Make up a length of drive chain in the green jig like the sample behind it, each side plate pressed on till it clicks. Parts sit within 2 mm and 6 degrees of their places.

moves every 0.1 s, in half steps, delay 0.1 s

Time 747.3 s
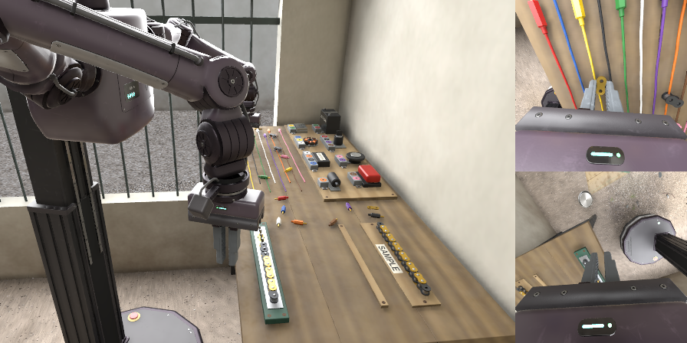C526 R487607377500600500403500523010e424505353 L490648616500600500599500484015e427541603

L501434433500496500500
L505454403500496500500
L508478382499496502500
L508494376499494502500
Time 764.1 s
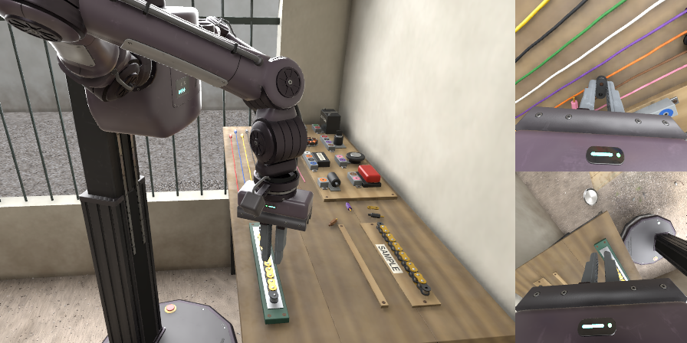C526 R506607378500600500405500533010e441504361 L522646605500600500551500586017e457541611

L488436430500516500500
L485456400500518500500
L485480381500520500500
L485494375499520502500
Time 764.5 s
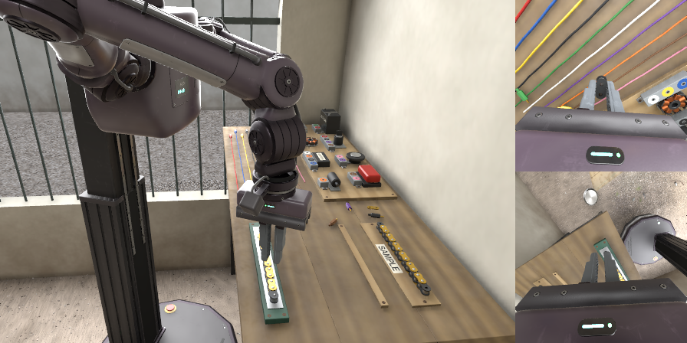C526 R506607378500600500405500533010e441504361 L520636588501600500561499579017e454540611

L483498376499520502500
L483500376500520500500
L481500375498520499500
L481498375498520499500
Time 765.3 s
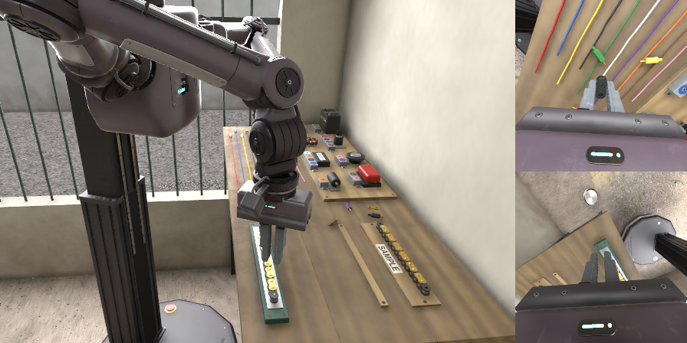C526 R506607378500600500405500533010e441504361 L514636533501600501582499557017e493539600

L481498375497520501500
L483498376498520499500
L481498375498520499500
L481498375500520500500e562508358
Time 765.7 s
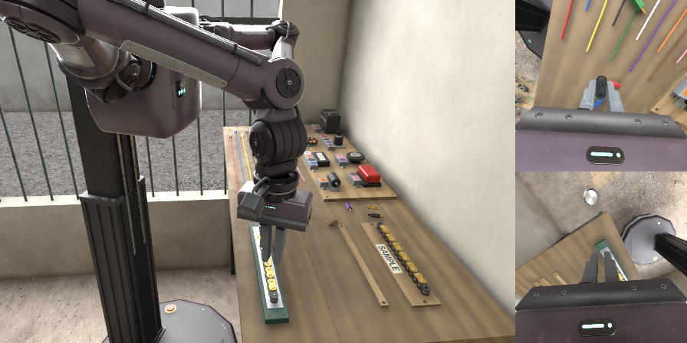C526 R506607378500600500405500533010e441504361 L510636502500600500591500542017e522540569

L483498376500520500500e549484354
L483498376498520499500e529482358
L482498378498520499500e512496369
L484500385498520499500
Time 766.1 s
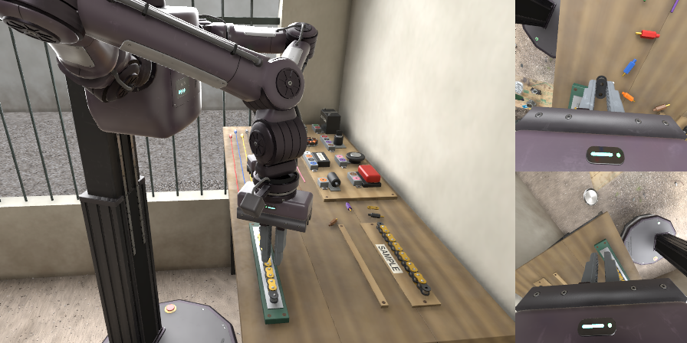C526 R506607378500600500405500533010e441504361 L508636477500600500596500530017e529538544

L484500396498518499500
L486502411498514499500
L488506424500512500500
L491512440500512500500
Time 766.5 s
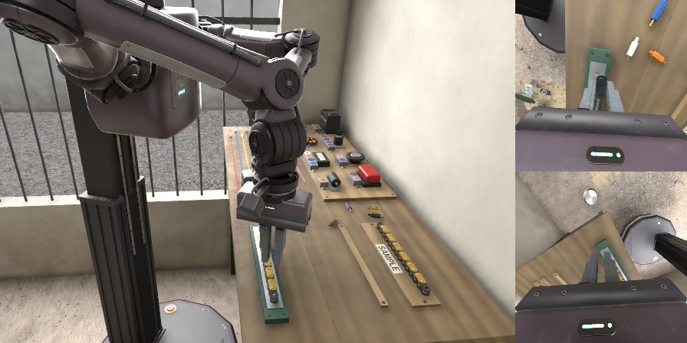C526 R506607378500600500405500533010e441504361 L505637455500600500598500518017e528540521

L493516458498508499500
L497516478498504499500e490504473
L498514493498504499500
hold
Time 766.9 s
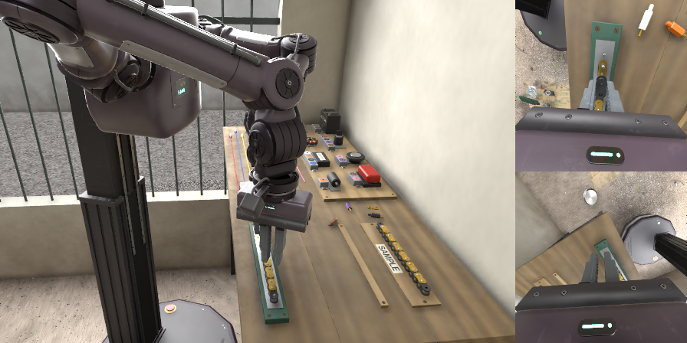C526 R506607378500600500405500533010e441504361 L504640446500600500599500512017e525542510

hold
L499498502
hold
hold
hold
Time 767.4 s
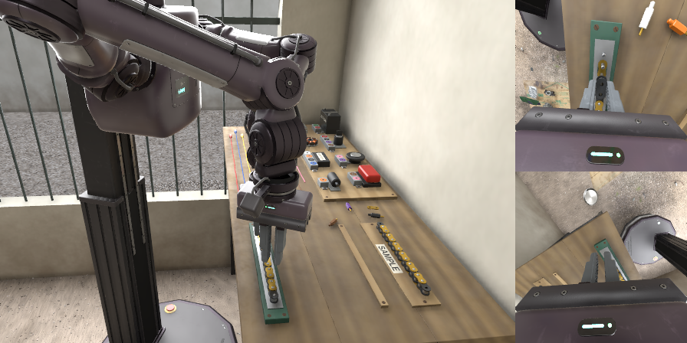C526 R506607378500600500405500533010e441504361 L504641446500600500599500511017e525542510

L498500506
hold
hold
L499498504
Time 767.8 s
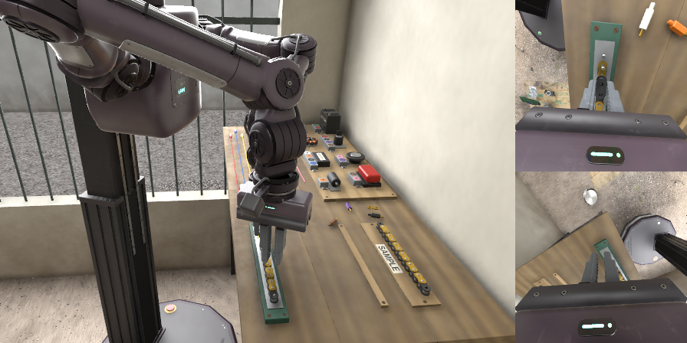C526 R506607378500600500405500533010e441504361 L504641447500600500599500511017e525542510

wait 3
L499500502
L499504502
L499508502
L499510502
L497510501
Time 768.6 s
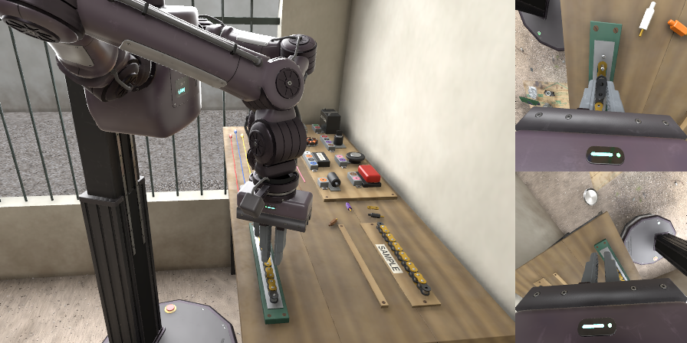C526 R506607378500600500405500533010e441504361 L504643446500600500599500511017e525543510

L497510503
L499510504
L499510502
L499510502
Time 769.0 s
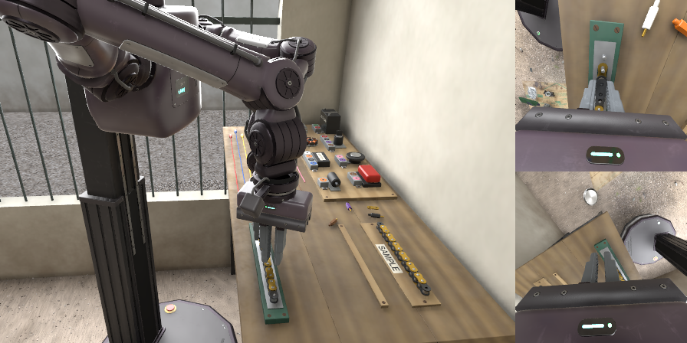C526 R506607378500600500405500533010e441504361 L504645446500600500599500511017e524544510

L497508501
L497506503
hold
hold
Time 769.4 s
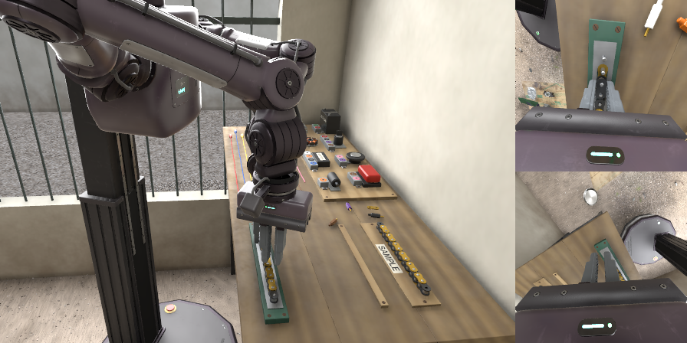C526 R506607378500600500405500533010e441504361 L504647446500600500599500511017e524546510

hold
hold
hold
L499500502500500500510
L499500502500500500508
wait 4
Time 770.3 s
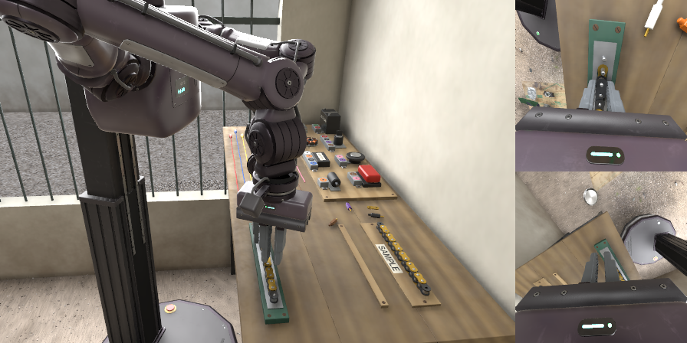C526 R506607378500600500405500533010e441504361 L504647446500600500599500511025e524546510

L499490504
L499468504500498500500
L499452516
L502454556500494500500
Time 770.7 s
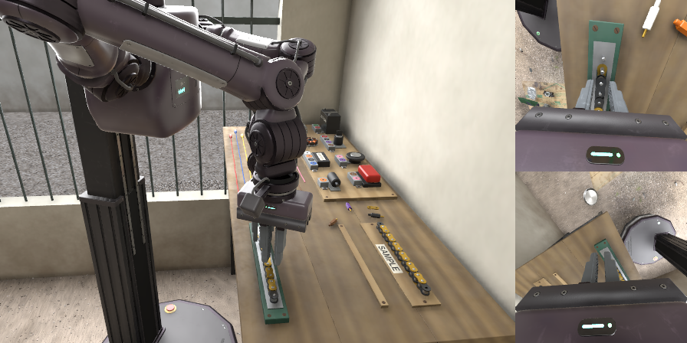C526 R506607378500600500405500533010e441504361 L504644446500600500599500512025e525544510

L507464593500488500500e525472582
L510480615500488500500
L509492623500488500500
L507498623500486500500
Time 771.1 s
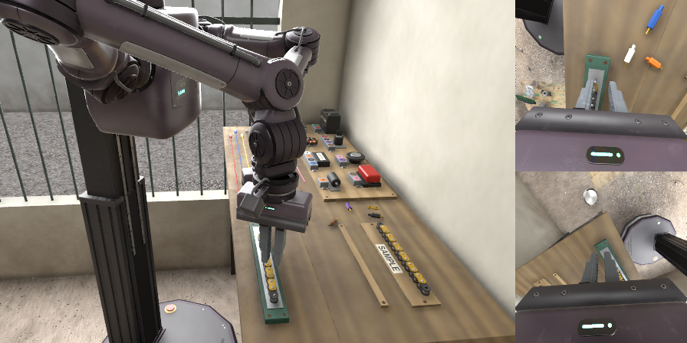C526 R506607378500600500405500533010e441504361 L506637464500600500598500519025e529539527

L508500621500488500500e494488618
L508500621502488501500
L508500621502486501500
L509500623500486500500
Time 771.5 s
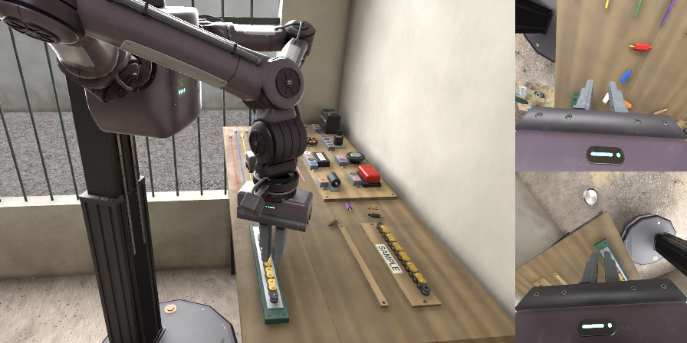C526 R506607378500600500405500533010e441504361 L507637491500600500596500528025e527537555

L510500626500488500503e434492634
L509500625500488500500e417492628
L509500623500486500500e398496622
L508500621500486500500e380512614
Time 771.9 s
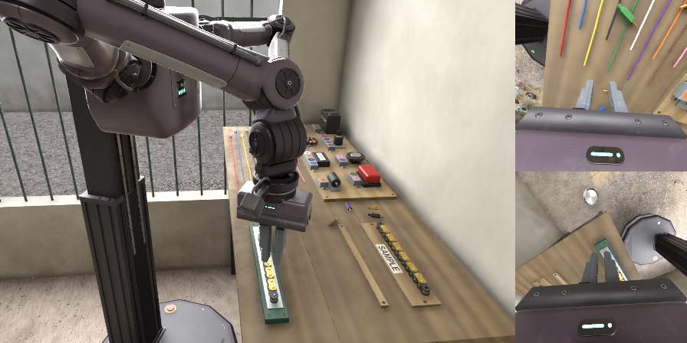C526 R506607378500600500405500533010e441504361 L510637521500600499592500539028e505535591

L508500621502488501500
L509498625502488501500
L511498624502486501500e366518554
L510500621500486500500e383510534
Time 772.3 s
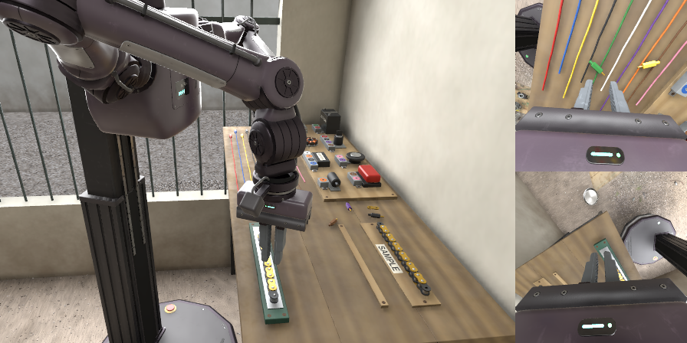C526 R506607378500600500405500533010e441505361 L511637545500600499589500546028e481539606

L508500621501486498500e396500520
L507500625503486499500e415498509
L509498623502488501500e438502502
L510498621502488501500e451504501
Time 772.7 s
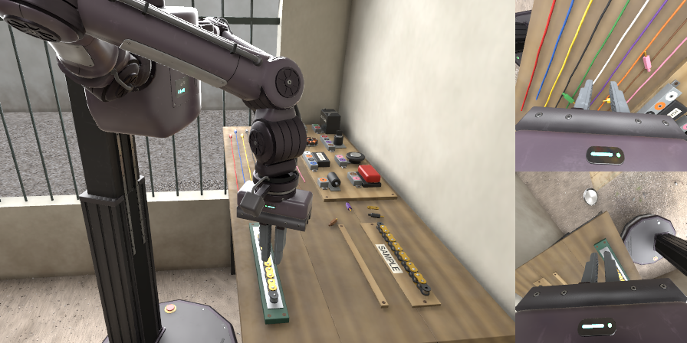C526 R506607378500600500405500533010e441504361 L513637572500600499583500556028e457540611

L510500621501486498500
L510500620501486498500
L509500619502488501500
L509498619502488501500e506500500
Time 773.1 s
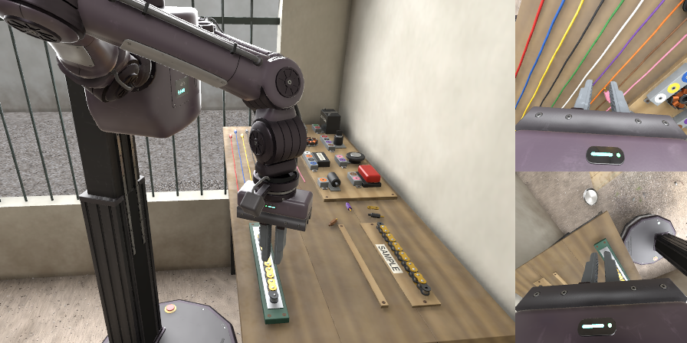C526 R506607378500600500405500533010e441504361 L515637603500600499576500564028e448540611

L509498617501488498500e515506501
L507498610501488498500e524500504
L507502599502488501500e532496498
L505506586502490501500
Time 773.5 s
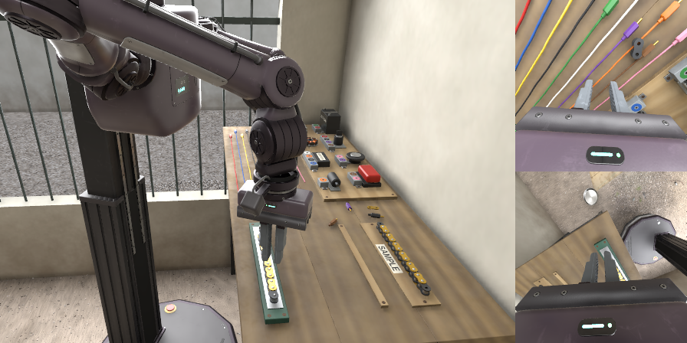C526 R506607378500600500405500533010e441504361 L517637625500600499571500570028e450540611

L506508570503492499500
L499518552502494501500
L501518534
L500516519501496498500
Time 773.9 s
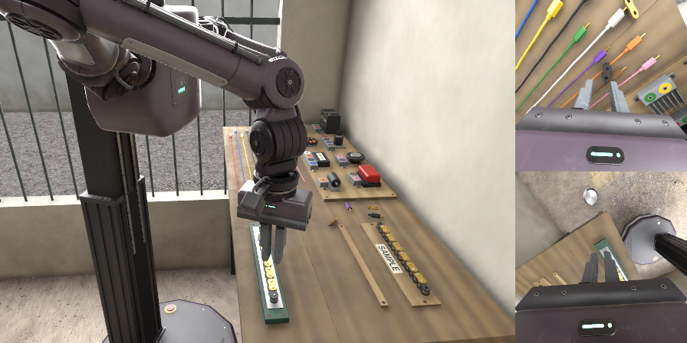C526 R506607378500600500405500533010e441504361 L518640642500600499566501575028e458540611

L498512506
hold
L496500499502500501500
hold
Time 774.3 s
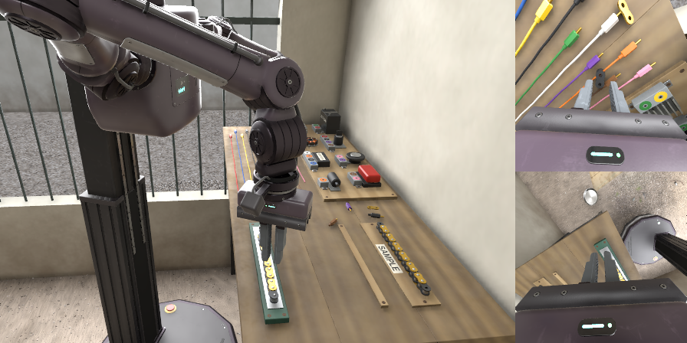C526 R506607378500600500405500533010e441504361 L519643644500600499565500576028e461540611

hold
hold
hold
L497498495
hold
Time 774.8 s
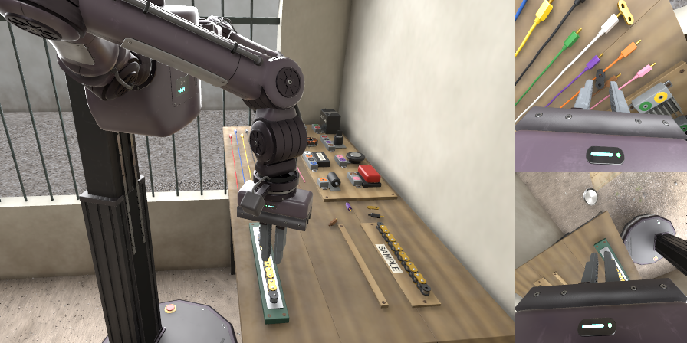C526 R506607378500600500405500533010e441504361 L518643644500600500565500576028e461540611

L497496497
hold
hold
L498500499
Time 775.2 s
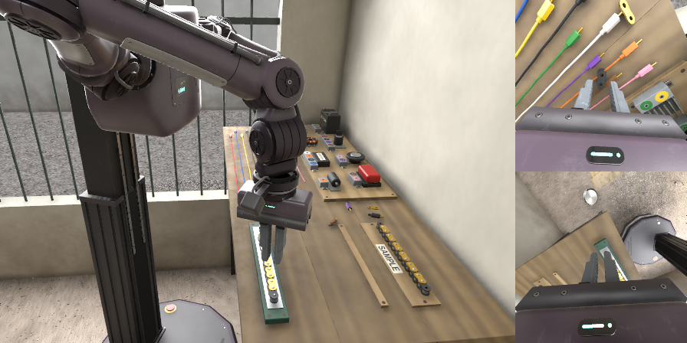C526 R506607378500600500405500533010e441504361 L518643644500600500565500576028e461540611

L498512499
L496524499
L496526499
L498520499
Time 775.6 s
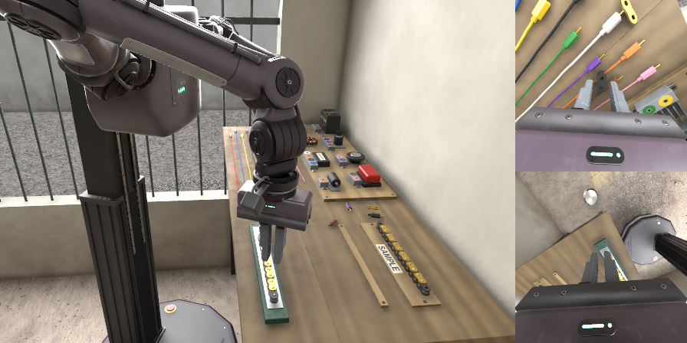C526 R506607378500600500405500533010e441504361 L518647644500600500565500576028e463540611

L498508499
L496500499
hold
L496498499500500500472
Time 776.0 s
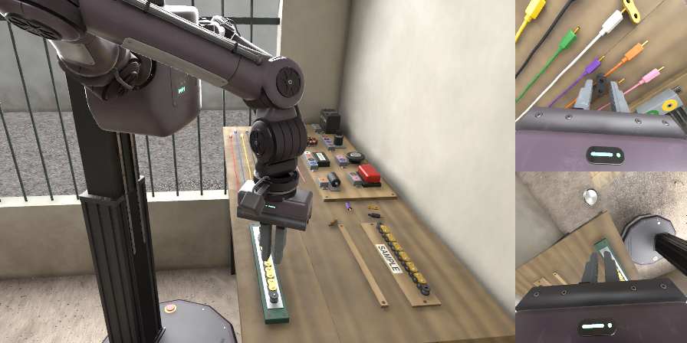C526 R506607378500600500405500533010e441504361 L518649644500600500565500576028e464540611

hold
L499498497
hold
hold
hold
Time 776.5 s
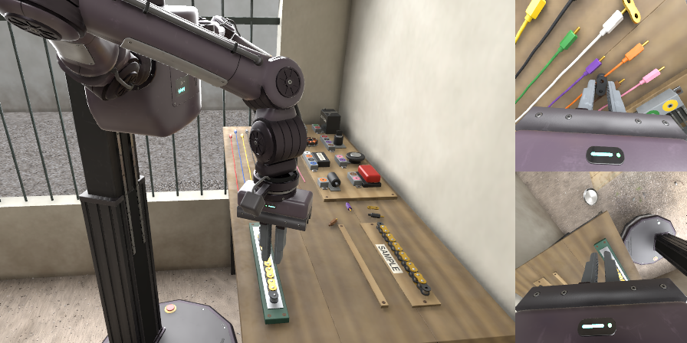C526 R506607378500600500405500533010e441504361 L518649644500600500565500576017e464540611

hold
L496496499
L493496496
hold
hold
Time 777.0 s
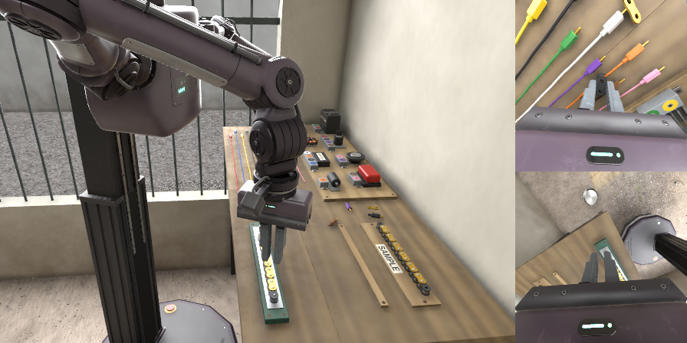C526 R506607378500600500405500533010e441504361 L518649643500600500565500576016e463540611

hold
L498474499
L498448493
L494436462498506499500e453504503
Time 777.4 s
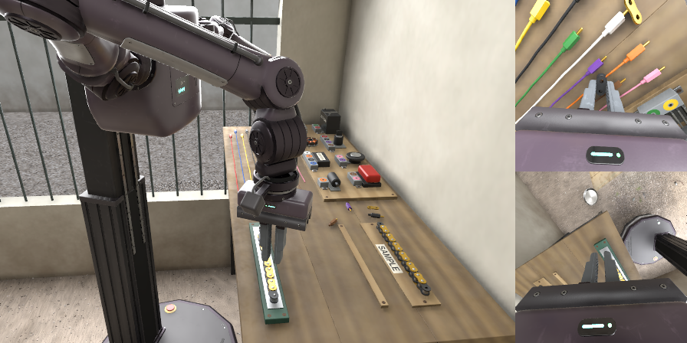C526 R506607378500600500405500533010e441504361 L518647643500600500565500576016e462540611

L491436427500510500500e442498502
L488454399500512500500e449490500
L487478382500514500500
L488494373500516500500
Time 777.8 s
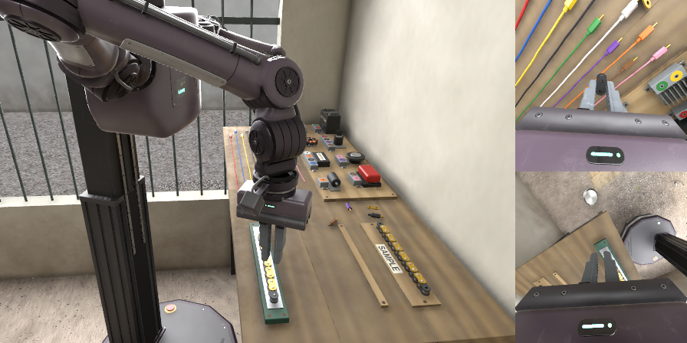C526 R506607378500600500405500533010e441504361 L516634630500600500570500572016e450539611

L488498372498514499500
L486500373497514501500e498502499
L485500375497514501500e515508501
L488498373498514499500e525506502
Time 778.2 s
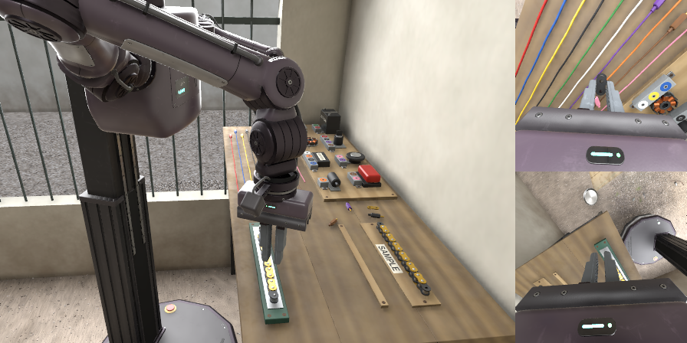C526 R506607378500600500405500533010e441504361 L514634602500600501577500563016e446538611

L488498373500514500500e544504502
L487500375500514500500
L487500375498514499500
L485498375497514501500
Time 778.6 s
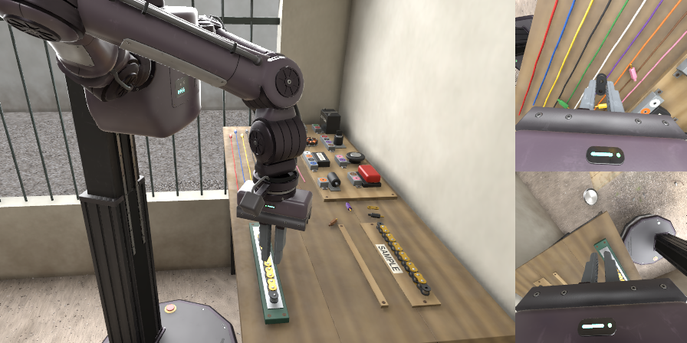C526 R506607378500600500405500533010e441504361 L512634570500600501585499553016e459539611

L487498375499514502500
L487498375500514500500
L487498375498514499500e636504447
L487500375498512499500e643498426
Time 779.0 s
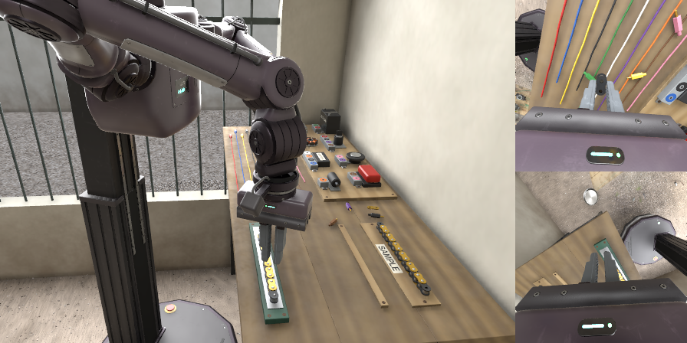C526 R506607378500600500405500533010e441504361 L510634542500600500590500544016e487540604

L487498375500512500500
L487498375500514500500
L485498375498514499500e610502373
L485498375498514499500e595486357
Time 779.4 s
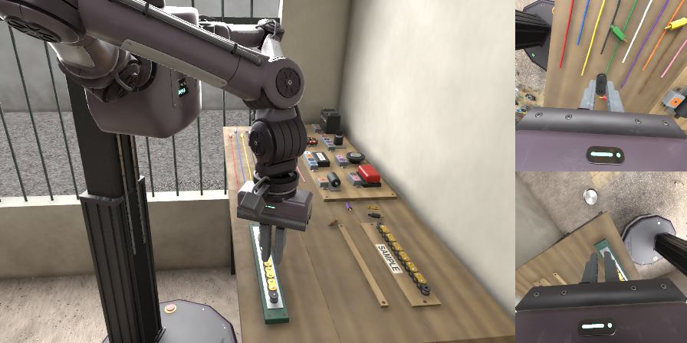C526 R506607378500600500405500533010e441504361 L508634515500600500594500535016e516540579

L487498375500514500500e577478347
L486498377500514500500e553490353
L486498377498516499500e531500365
L486500384497514501500e514494370
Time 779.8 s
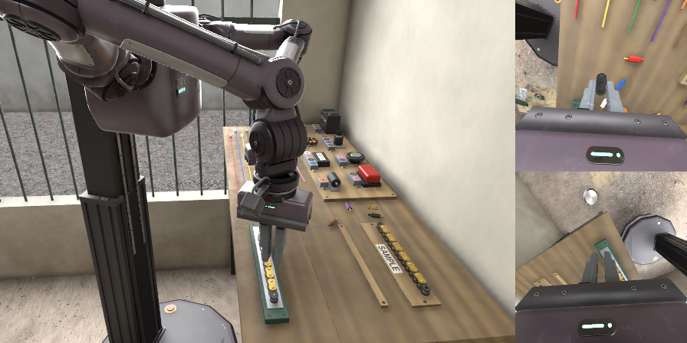C526 R506607378500600500405500533010e441504361 L506634490500600501597500526016e527537554

L488500392497512501500e502484380
L489502408498510499500e494492399
L489506425498510499500
L492512442498508499500
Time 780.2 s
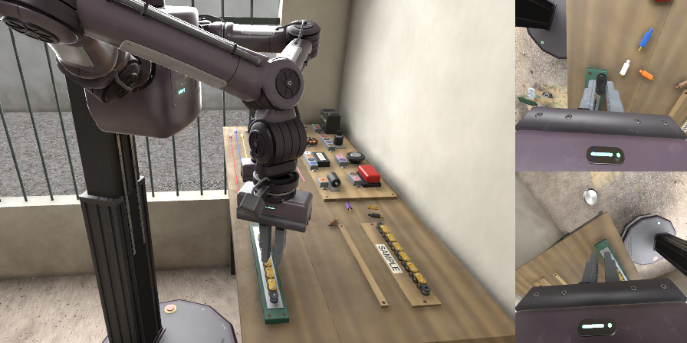C526 R506607378500600500405500533010e441504361 L504634466500600500599500517016e529535528

L495516458498506499500
L498516476
L499514491500502500500
L498508499
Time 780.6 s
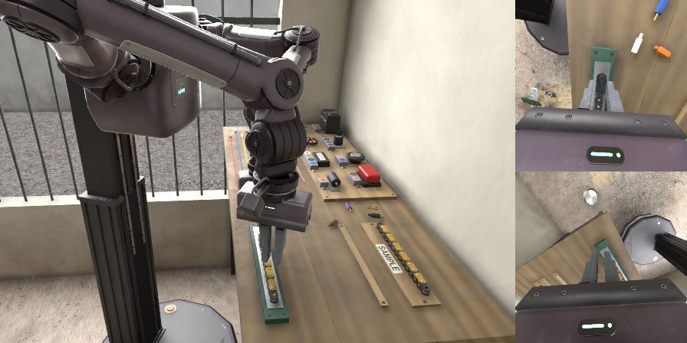C526 R506607378500600500405500533010e441504361 L503638455500600500599500512016e527538518

hold
L499500504
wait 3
L499498504
L500498506
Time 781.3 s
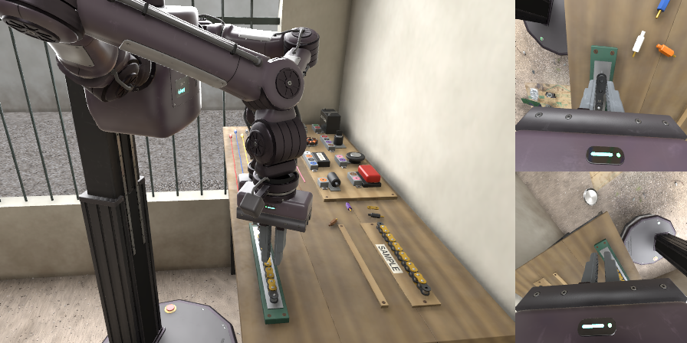C526 R506607378500600500405500533010e441504361 L503639455500600500599500512016e527539517

L500498506
hold
hold
hold
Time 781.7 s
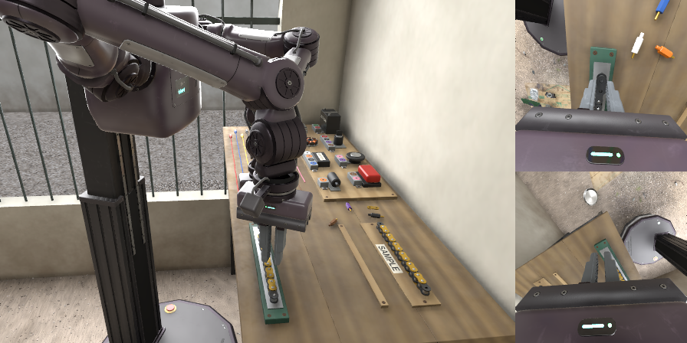C526 R506607378500600500405500533010e441504361 L503639456500600500599500512016e527539518

L497500501
L499502502
L499506504
L499510504
L497510501
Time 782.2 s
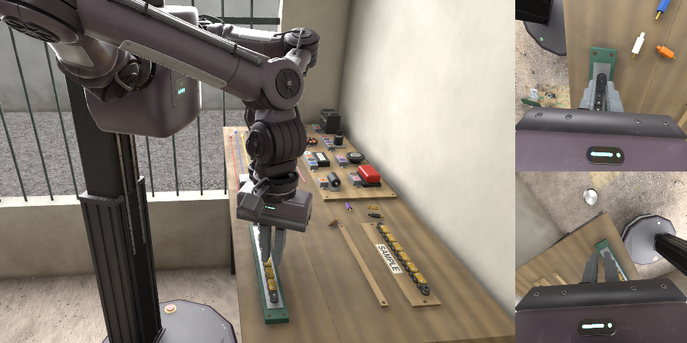C526 R506607378500600500405500533010e441504361 L503640456500600500599500512016e527539518

L497510501
L499510502
L499510504
L499510504
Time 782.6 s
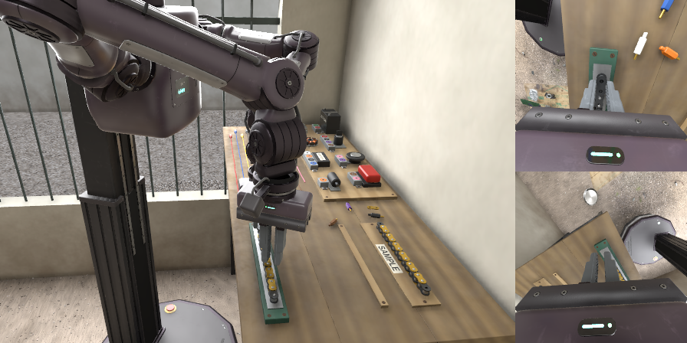C526 R506607378500600500405500533010e441504361 L503643456500600500599500512016e527541517

L499510502
L499508502
hold
L497500503
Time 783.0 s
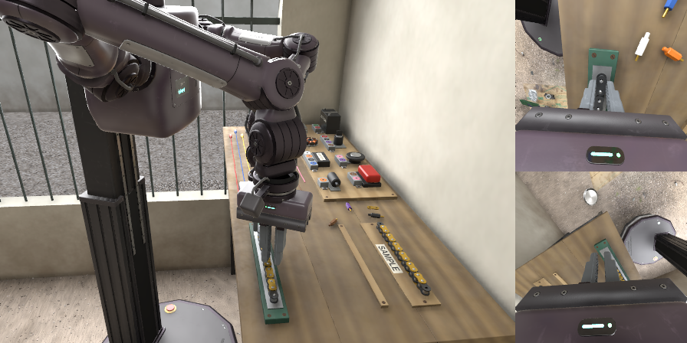C526 R506607378500600500405500533010e441504361 L503645456500600500599500512016e527542517

hold
hold
L499500502500500500510
L499500502500500500508
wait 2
L499496504
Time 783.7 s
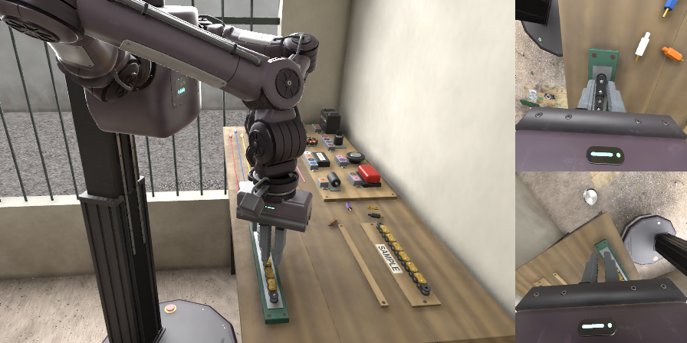C526 R506607378500600500405500533010e441504361 L503645456500600500599500512024e527543517

L504478506498496499500
L520458511498488499500
L552460528500472500500e512470540
L585474543500460500503
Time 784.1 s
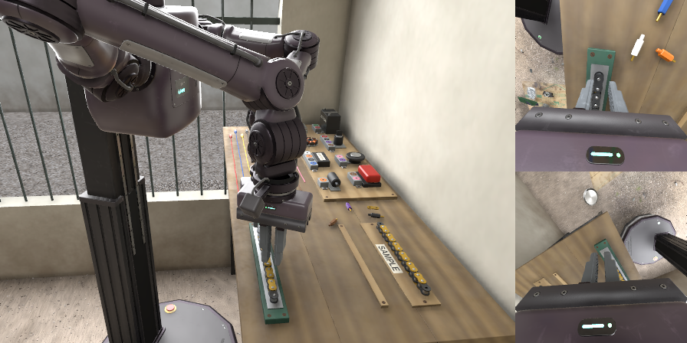C526 R506607378500600500405500533010e441504361 L505640457500600500599500516024e528540520

L605486550500456500500
L613494553500452500500
L612500555500452500500
L610500556500452500503e502498545
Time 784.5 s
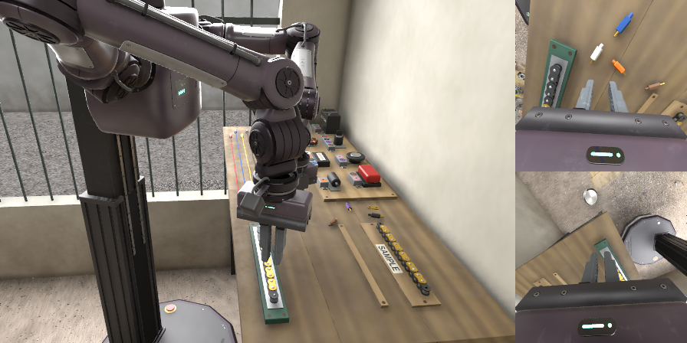C526 R506607378500600500405500533010e441504361 L527637467500600500588500547024e530537534

L611498554500452500500e500498532
L612498555501452498500e501504522
L611500554501452498500e501506509
L611498554500452500500
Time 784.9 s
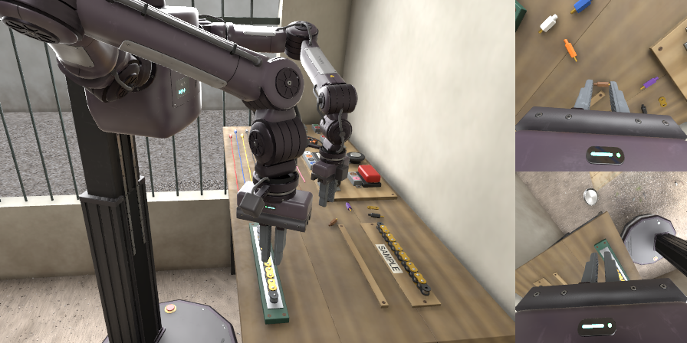C526 R506607378500600500405500533010e441504361 L552637479500600500565500576027e529537543

L605498550500454500500
L598500548501458498500
L585504541501464498500
L568510536501470498500
